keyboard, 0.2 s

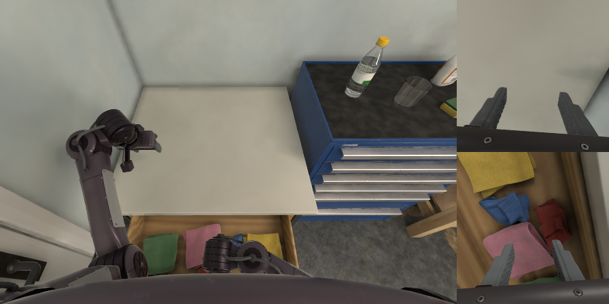R -22 733 109, 0 99 10, -23 10 -97, 48. L -271 578 425, 0 93 37, -100 0 0, 66. Base. Head 0 54. Camera 1519, 0 81 58, 100 0 0

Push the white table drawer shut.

R> a1 r18 s18 i6 x8
